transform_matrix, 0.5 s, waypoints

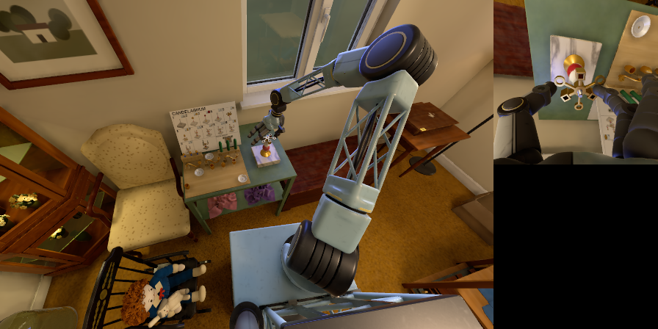R 740 -37 977, 5 10 -99, -23 97 9, 67, tips 0 -48 176, 30 117 163, 0 43 178, -30 116 163. Base. Head -7 54. Camera 12 193 1740, 58 -7 -81, -13 -99 0
matrix: -0.973 -0.225 0.047 0.740 -0.220 0.970 0.103 -0.037 -0.069 0.090 -0.994 0.977; gripper: 0.067; thumb: 0.000 -0.048 0.176; index: 0.030 0.117 0.163; middle: 0.000 0.043 0.178; ring: -0.030 0.116 0.163
base: 0.000 0.000 0.000
head: -0.128 0.951

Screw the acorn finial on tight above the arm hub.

matrix: -0.973 -0.227 0.047 0.740 -0.221 0.970 0.102 -0.036 -0.069 0.089 -0.994 0.977; gripper: 0.078; thumb: 0.000 -0.052 0.176; index: 0.030 0.124 0.157; middle: 0.000 0.050 0.178; ring: -0.030 0.124 0.157
base: 0.000 0.000 0.001
